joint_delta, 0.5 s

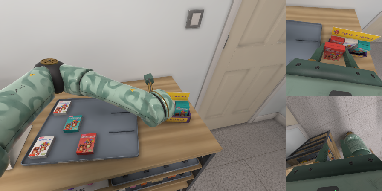R joints 84 65 -79 107 -132 109 70, 461 -340 97, 1 0 -100, -89 -45 0, 39. L joints 91 31 -96 122 80 -126 151, 515 139 129, 69 24 -69, 31 -95 -2, 58. Torso joints 313. Base. Head 22 41. Camera 154 31 507, 70 28 -66, 37 -93 0

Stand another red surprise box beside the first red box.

R499500500500501499500500 L488490500494461514493496 B500500500
